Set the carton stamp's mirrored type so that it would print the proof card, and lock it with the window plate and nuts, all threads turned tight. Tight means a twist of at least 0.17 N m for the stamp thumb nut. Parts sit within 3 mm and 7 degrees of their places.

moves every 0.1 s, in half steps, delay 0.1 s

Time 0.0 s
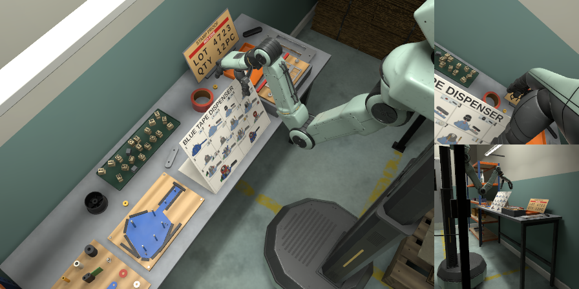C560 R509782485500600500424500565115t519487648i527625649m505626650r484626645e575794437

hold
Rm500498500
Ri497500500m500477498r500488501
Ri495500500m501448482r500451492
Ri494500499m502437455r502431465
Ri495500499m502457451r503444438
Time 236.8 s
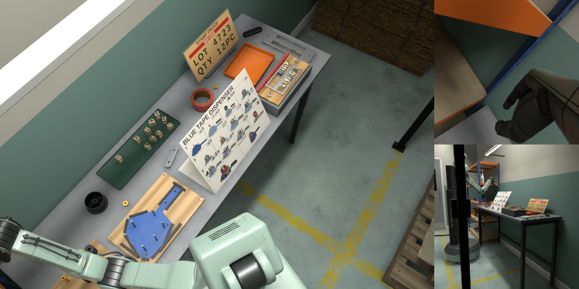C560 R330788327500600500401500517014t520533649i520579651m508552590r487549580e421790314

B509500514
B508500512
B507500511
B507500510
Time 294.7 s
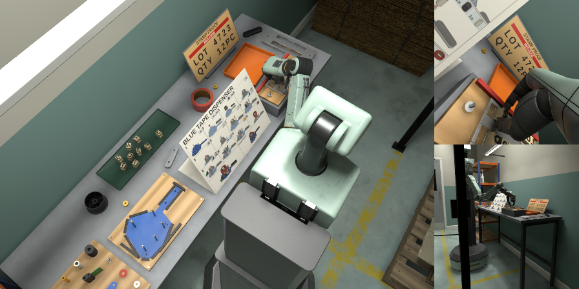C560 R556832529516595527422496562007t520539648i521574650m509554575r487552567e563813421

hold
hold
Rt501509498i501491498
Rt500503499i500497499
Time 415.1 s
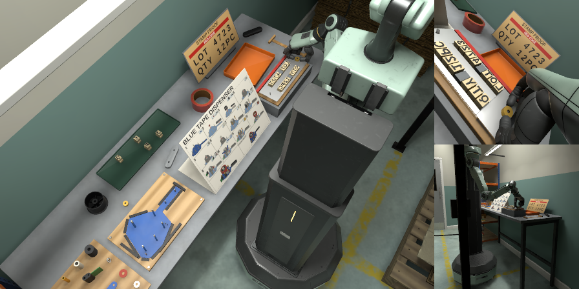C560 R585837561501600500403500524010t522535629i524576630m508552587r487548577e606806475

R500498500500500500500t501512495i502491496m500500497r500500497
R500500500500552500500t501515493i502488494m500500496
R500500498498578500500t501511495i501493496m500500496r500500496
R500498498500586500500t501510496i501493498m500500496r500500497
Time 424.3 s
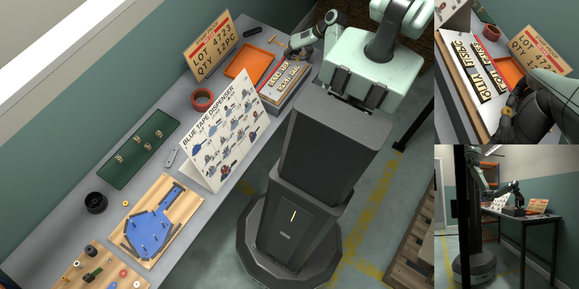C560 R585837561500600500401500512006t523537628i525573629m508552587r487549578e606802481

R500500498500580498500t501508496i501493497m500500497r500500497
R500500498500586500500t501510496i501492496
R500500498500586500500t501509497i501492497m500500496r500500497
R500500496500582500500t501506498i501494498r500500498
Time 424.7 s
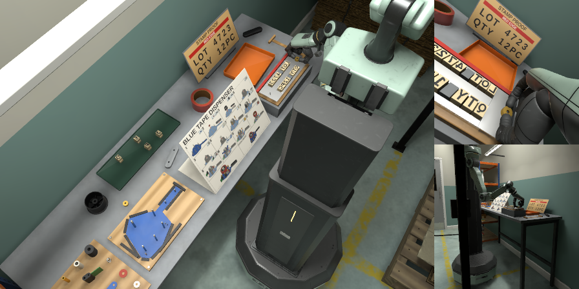C560 R586837561500600500424500565005t522538627i524573629m508552585r487549575e604809468

R500500496500572500500t500502499i500498499m500500501r500500501
R500502496502558498500t500499500i500500499
R500502498502536498500i500501499m500500502
Rt500499500
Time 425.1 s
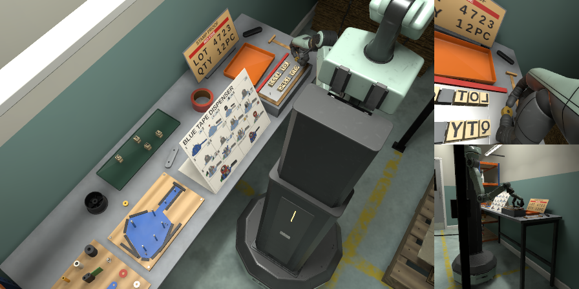C560 R586837561500600500463500593006t522538628i524574630m508552585r487549576e600814456

Rt500498500i500501500
Rt501497500i500502500
R498500500500496500500
R498500500500476500500t500499500i499502500m500500501r500500501
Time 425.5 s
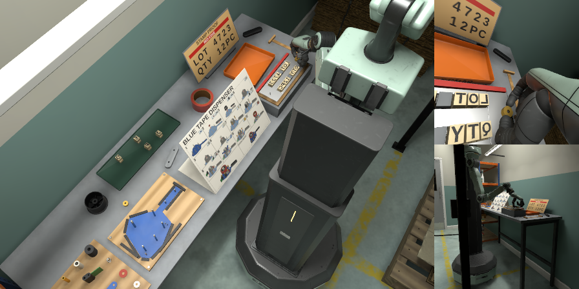C560 R586837561500600500465500594010t522535628i524576629m508552585r487549576e600814455

R500500500500454500500i500502501m500500503r500500502
R500500502500436500500t500500501r500500503
R500500504500426500500t500500501i500501501m500500502
R500498504498420502500m500501501r500500502
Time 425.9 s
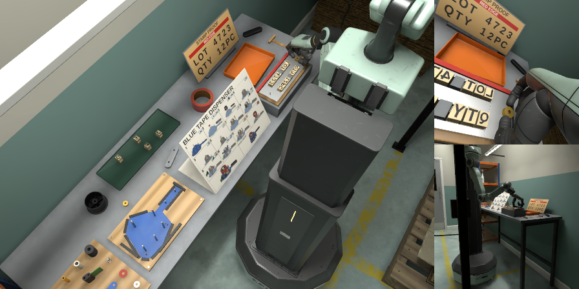C560 R585837561501600500432500574012t522534628i524578630m508552588r487549578e602812461

R500498502498416502500
R500498502500418500500t500503500i500497500m500500501
R498498500500424500500t500503499i500498499
R500498500498462502500t500508497i501492497m500500498r500500497
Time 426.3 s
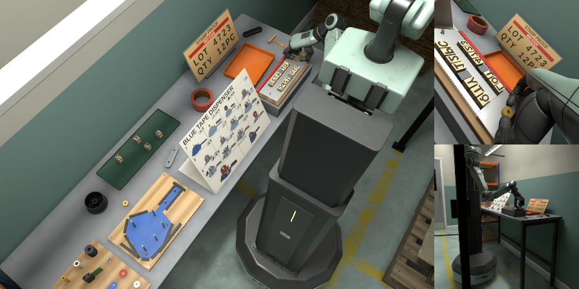C560 R585837561501600501402500520010t523535629i524577631m508552589r487549580e606805476

R502500500498520502500t501514494i502488494m500500496r500500496
R500500500498562500500t501515493i502487494
R500498498500580498500t501512496i501491497m500500496r500500497
R500500498500584500500t502510496i502492497m500500496r500500497
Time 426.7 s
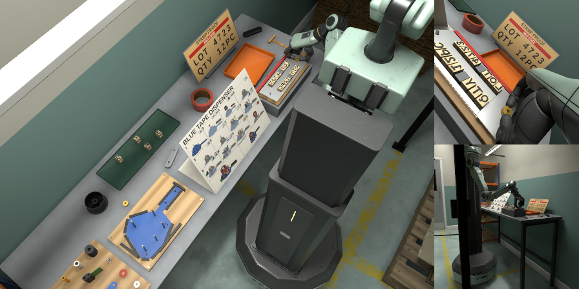C560 R586837561500600500405500532005t522538628i524573629m508552586r487549576e606806475

R500500498500584500500t502508496i501493497m500500496r500500497
R500500498500580500500t502505497i501496498
R500500498502570500500t500502499i500498499m500500501r500500501
R500500498502554498500t499500500i500501500m500500503r500500502
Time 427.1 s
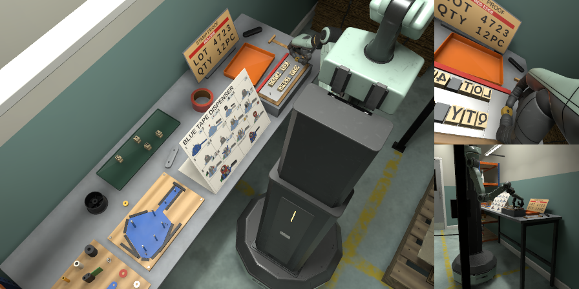C560 R586837561499600499447500585005t522538628i524573630m508552581r487549573e602812461

R500500500500510498500t500499500
R498500502500464500500i500501500m500500501
R500500504500438500500t501499500i500501500
R500502502500426500500t500498501i500502500
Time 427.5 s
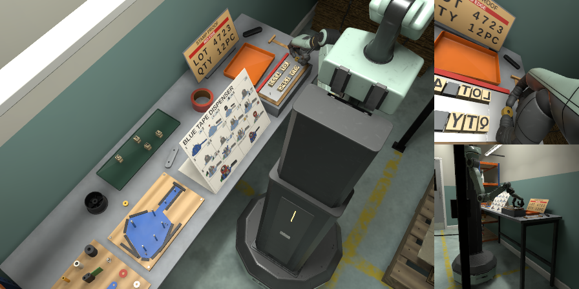C560 R586837561500600500444500583008t522537628i524575630m508552584r487549574e601813459

R498500502500420500500t499497501
R498500502500416500500
R498498502498416500500t500501500m500500506r500500505
R498498502498424502500t501506498i500497499m500500504r500500504
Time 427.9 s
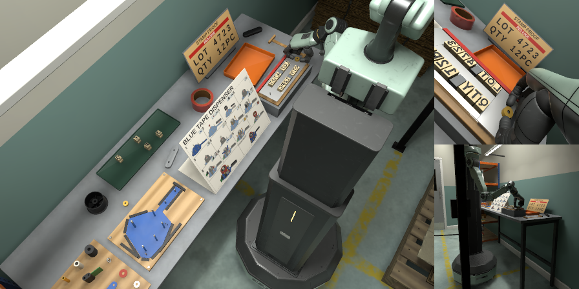C560 R585837561501600501409500542011t521534629i524577630m508552584r487549575e605807472

Rt501502500i500500501m500500504r500500504
R500498500500518500500t501502499i500499500
R500498498500562500500t501508497i501494498m500500498r500500498
R502500496500580500500t501514493i502488494m500500496r500500496
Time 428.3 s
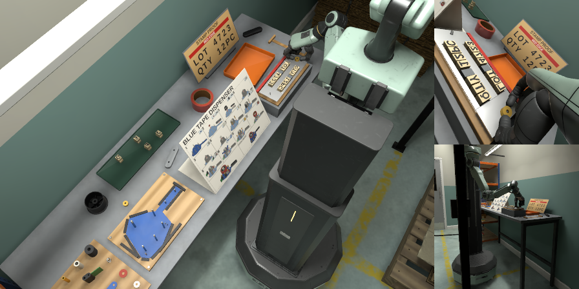C560 R585837562500600500402500518009t523536629i524576630m508552589r487548580e606804479

R502500498500586500500t501513494
R500500498500584500500t501509497i501493497m500500496r500500497
R500500498500578500500t501506498i501495498
R500500498500568500500t500502499i500498499m500500501r500500501
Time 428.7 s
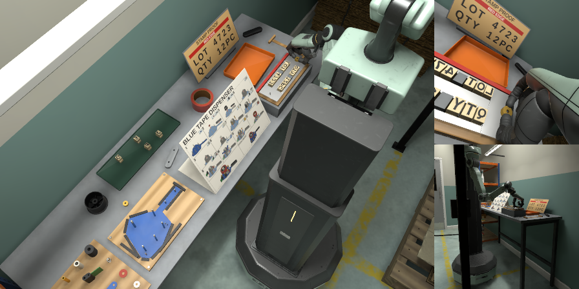C560 R586837561500600500431500572005t522539628i524573629m508552585r487548575e603811464

R498502498500554498500t500499500i500500499
R498502500502510498500i500501500
R498500500502464500500t501499500i500501500
R500500502500438500500t501499499i500501500
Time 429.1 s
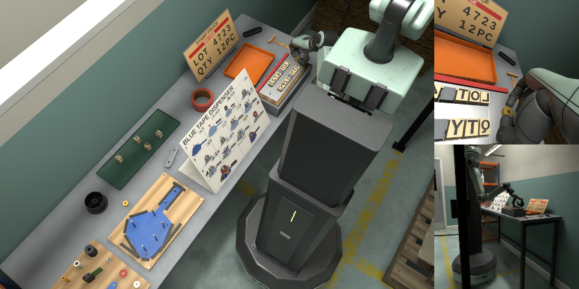C560 R586837561500600500458500591007t521537628i524574629m508552585r487548576e601814457

R498502504498426500500i500501500
R498500502498420500500t500499500
R498498502500416500500
R498498502500418500500i499501501m500500504r500500504
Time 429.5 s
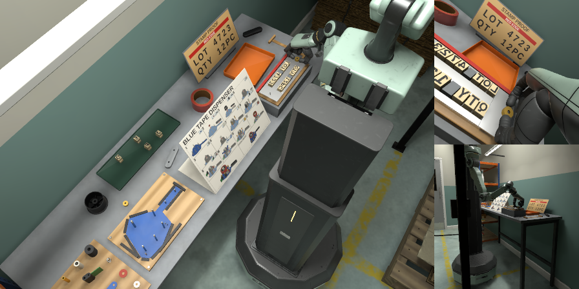C560 R585837561500600500417500556009t523536628i524575629m508552585r487549576e604809468

R498500502498424500500t500504499i500498500m500500503r500500502
R500500502498460502500t500509497i501493497m500500499r500501498
R500498500498518502500t501514495i502488495m500500496r500500496
R500500498500562500500t500511496i501492497m500500496r500500497
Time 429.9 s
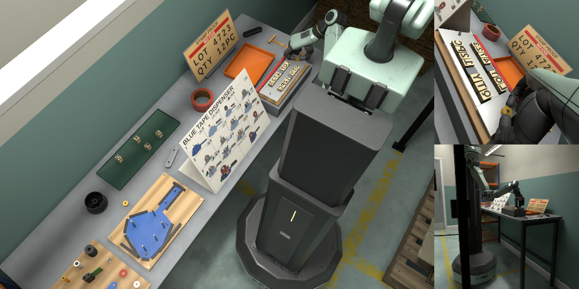C560 R585837562500600500401500513006t523538628i524573629m508552587r487549577e606802481

R500500498500582498500t501509497i501493498m500500496r500500497
R500500498500586500500t501508497i501494498m500500496r500500497
R500502498500584500500t501506497i501495498m500500496r500501497
R500502498500578500500t501504498i501497498m500500498
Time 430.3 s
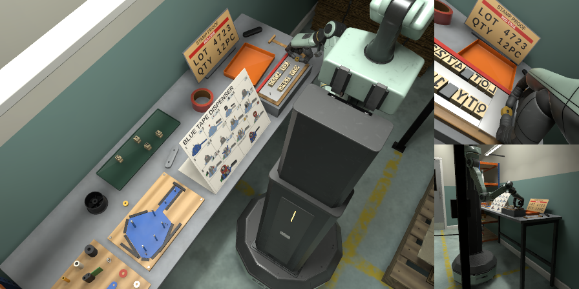C560 R586837561500600500420500560005t522539628i524573630m508552582r487549573e604810467

R500502498500570500500t500501500i500499500m500500501r500500501
R500500498500554500500t500500501i499500500m500500503
R498500500500510498500t500499500i499501500m500500502
R498502500502466498500i500501500
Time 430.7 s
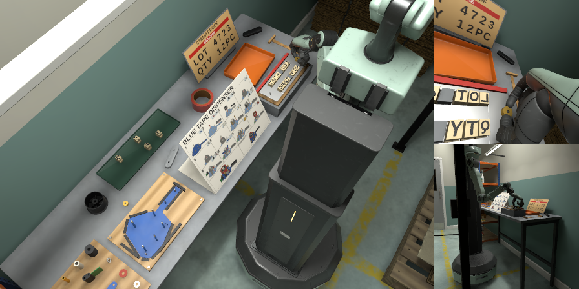C560 R586837561499600499460500592007t521537629i524574630m508552582r487549573e601814457

R500500502500438500500t501499500i500501500
R500500502500426500500t501497501i500502500
R500500502500420500500t500497501i500502500
R498500502498416500500t500498500
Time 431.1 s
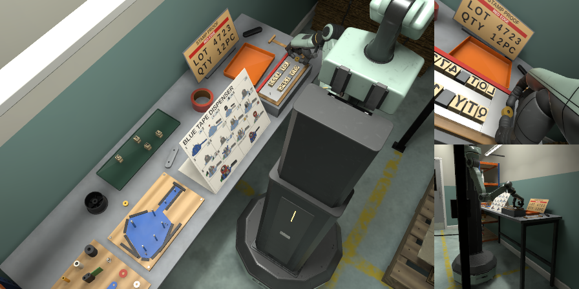C560 R586837561501600501422500563010t523535629i524576630m508552582r487549573e603811464

R496498502498418502500t500502499i500499500m500500507r500499507
R498498502498424502500t501508497i501494498m500500505r500499505
R500498500500444500500t500503500i500498501m500501505r500500505
R498498500500476500500t500503498i500498499m500501501r500500501
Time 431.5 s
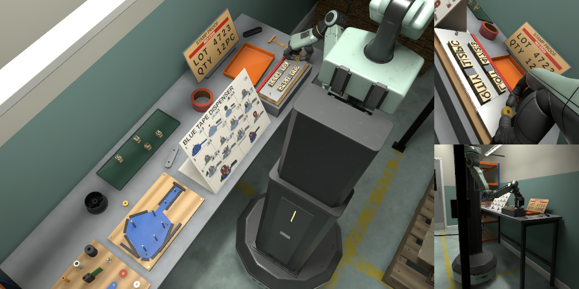C560 R585837561500600500400500509007t523537628i524574629m508552587r487548578e606803480

R498498500t500507497i501494497m500500497r500501497
R498498500498500500500t500510496i501492496r500500496
Rt500509496i501494497m500500496r500500496
R500500500500516500500t500509497i501494498m500500496r500500497
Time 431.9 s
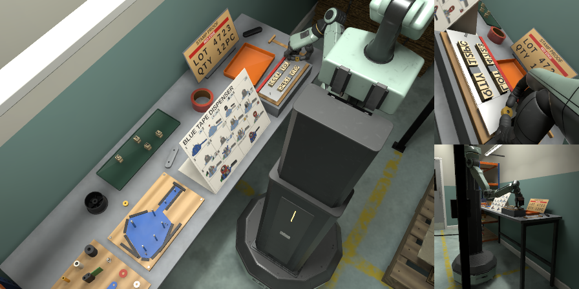C560 R585837561500600500400500503006t523537628i524572629m508552585r487549576e606801483

R500500500500544500500t500508497i501495498m500500496r500500497
R500500500500568500500t501506498i501496499m500500496r500501497
R502500500500580500500t501505498i500497499m500500496r500501497
R502500498500584500500t501503499i500499500m500500496r500501497
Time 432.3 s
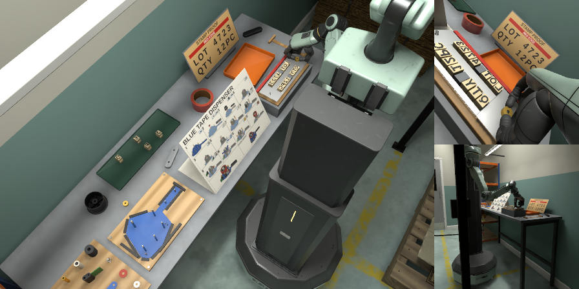C560 R585837561500600500405500532006t522538628i524572629m508553580r487549572e606806475

R502500498500584500500t501502499m500501498r500501498
R502500498502580498500t500501500i500499500m500501500
R502500498502570498500t500501500i500499500m500500501r500500501
R500500498500550500500t500500499i500500499m500499501
